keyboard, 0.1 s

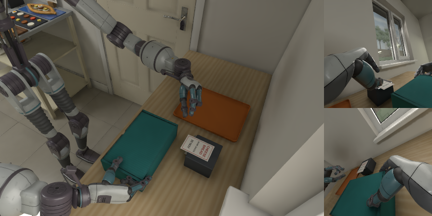R -84 699 340, 40 39 83, 87 11 -47, 72, tips 27 -5 153, 21 120 154, 8 54 94. L 124 630 560, -8 53 -85, -43 75 51, 11, tips 22 -36 153, 23 -80 155, 8 -54 93. Base. Camera 783, 2 74 68, 100 -3 0

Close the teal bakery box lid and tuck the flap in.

R> r1 z4 index 0 2 0 middle 0 1 -1 L> d1 f1
